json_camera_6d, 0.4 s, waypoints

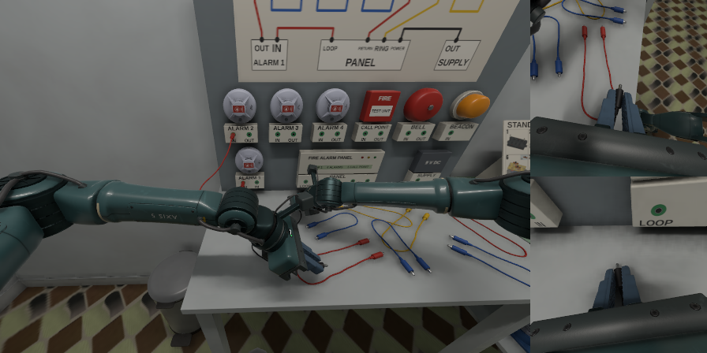R 108 94 636, -23 26 94, 95 -16 27, 12. L 103 180 381, 70 60 39, 3 52 -85, 11. Base. Head -2 31. Camera 427, 0 -85 -52
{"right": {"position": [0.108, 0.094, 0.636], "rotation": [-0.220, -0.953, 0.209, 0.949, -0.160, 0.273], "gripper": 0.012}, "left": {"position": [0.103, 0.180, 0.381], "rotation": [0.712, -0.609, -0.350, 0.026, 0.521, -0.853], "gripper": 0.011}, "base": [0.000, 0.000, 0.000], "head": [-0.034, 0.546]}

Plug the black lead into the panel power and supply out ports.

{"right": {"position": [0.108, 0.088, 0.633], "rotation": [-0.220, -0.952, 0.210, 0.949, -0.159, 0.274], "gripper": 0.006}, "left": {"position": [0.103, 0.178, 0.379], "rotation": [0.712, -0.609, -0.349, 0.026, 0.520, -0.854], "gripper": 0.000}, "base": [0.000, 0.000, 0.000], "head": [-0.034, 0.546]}
